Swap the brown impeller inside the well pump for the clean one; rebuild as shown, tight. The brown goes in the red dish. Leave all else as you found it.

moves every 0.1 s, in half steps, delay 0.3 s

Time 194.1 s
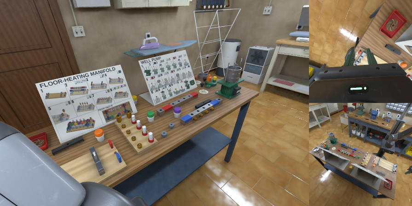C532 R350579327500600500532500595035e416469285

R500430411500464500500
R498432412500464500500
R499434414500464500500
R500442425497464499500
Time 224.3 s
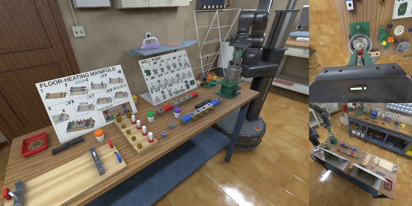C532 R625569484500600500443500582018e679457536

hold
R499498504
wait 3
R500502503
R500506503
R499518502
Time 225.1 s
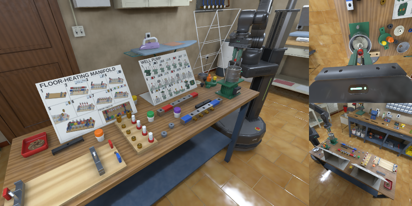C532 R625569484500600500443500582018e679457537

R499528502
R502528501
R503522502
R502512504
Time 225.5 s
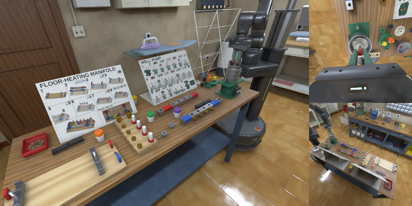C532 R624572484500600500443500582018e679458536

hold
hold
hold
R500512503
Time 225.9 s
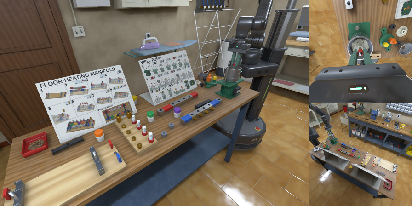C532 R625576484500600500443500582018e677459533

R500526503
R500528503
R500522503
hold
R500502503
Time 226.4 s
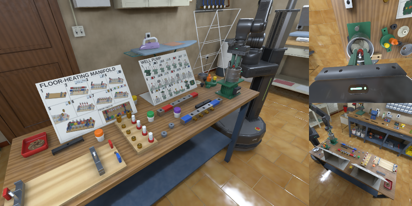C532 R625580484500600500443500582018e676460532

hold
hold
R500500503500502500514
hold
hold
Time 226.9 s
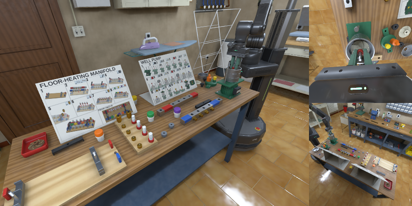C532 R625582484500600500443500582018e675461530

hold
hold
hold
R502484501
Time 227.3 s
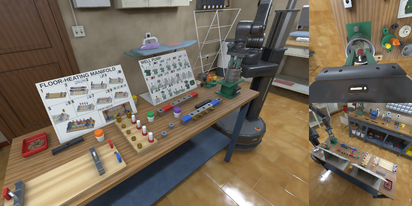C532 R624582484500600500444500583032e675461530

R502458501
R502436504
R501428506
R498436513500498500540
R492450531500496500540
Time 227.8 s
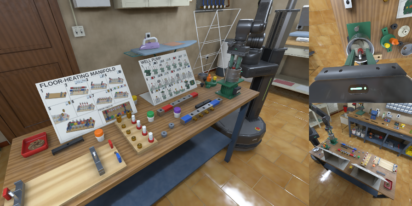C532 R624578484500600500444500583032e676460532

R485466556500496500540
R479482582500498500540
R473500595500498500540
R471518598500496500540
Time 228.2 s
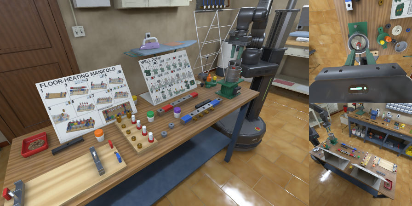C532 R624565487500600500442500582032e681456540

R473536595500496500536
R475552589502496501500
R477564583502496501500
R478570579
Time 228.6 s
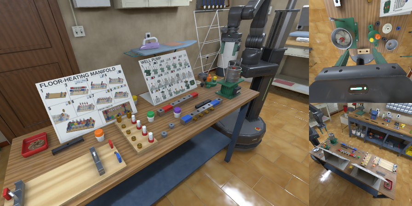C532 R618564506500600499440501580072e681453549

R479570577502498501500
R481570576502496501500
R481572576500496500500
R478572576500496500500
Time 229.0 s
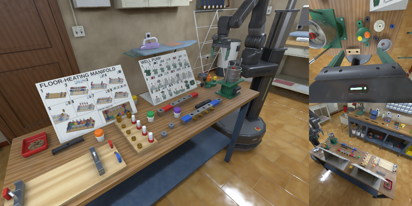C532 R613576522500600499439501579102e674455550

R478570576
R481570576502496501500
R480568573
R481564568500496503500
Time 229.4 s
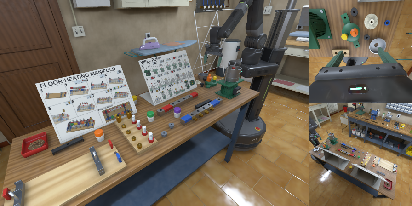C532 R608594540501600499436501577107e661459550

R485552556
R492536541502496501500
R495520524
R500508510
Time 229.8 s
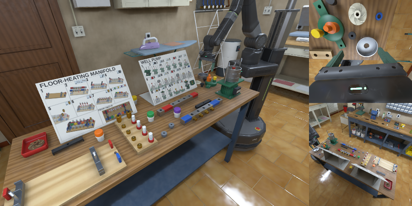C532 R603609556500600500434500575107e645467553

R502502501500500500500
hold
R500498500
hold
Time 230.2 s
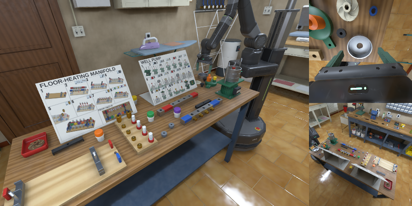C532 R602614562500600500433500574107e639471555

hold
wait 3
R504498498
hold
hold
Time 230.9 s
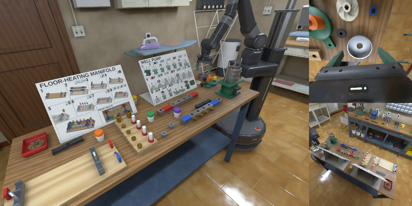C532 R602614562500600500433500574107e639471555

hold
R504516498
R505532496
R504538498
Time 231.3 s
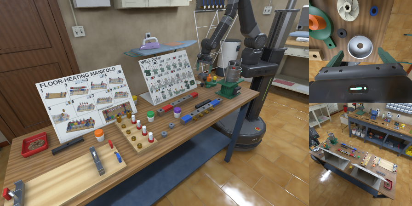C532 R602614562500600500433500574107e639471555

R503538500
R503530500
R502520501
R502512501
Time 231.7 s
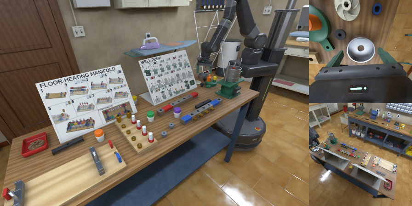C532 R602620561500600500433500574107e635475553

R500506500
hold
hold
R502500501500500500460
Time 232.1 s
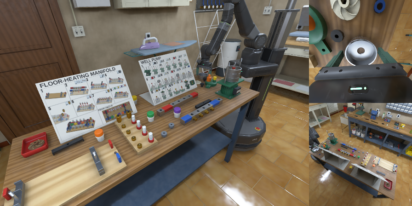C532 R603625561500600500433500574107e631479552

R502500501500500500460
R503498500500500500460
R503498500500500500460
R502498501500500500490
R502498501500500500490
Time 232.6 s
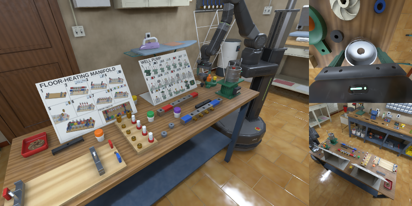C532 R602626561500600500433500574089e630479552

R502494501499500502490
R501470498
R504442495500500500500
R506416485500502500500
R510406470500504500500
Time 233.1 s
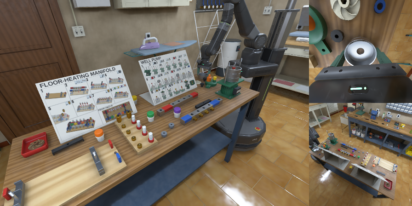C532 R603625561500600500433500574088e631479552

R514408451
R519418434500504500500
R524426425500504500500
R526432419500504500500
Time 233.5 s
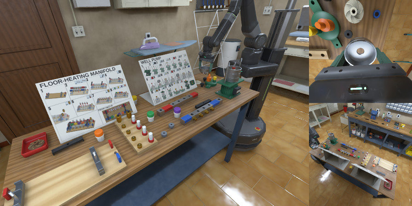C532 R604607556500600500434500575088e644467554

R525434416498504499500
R524434418498504499500
R524434418
R525434416500504500500
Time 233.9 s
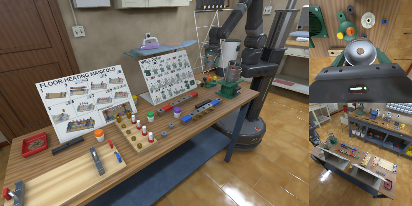C532 R609591540499600500436499577088e662459551

R524436415
R525438414498504499500
R525446411498504499500
R527452408498504499500
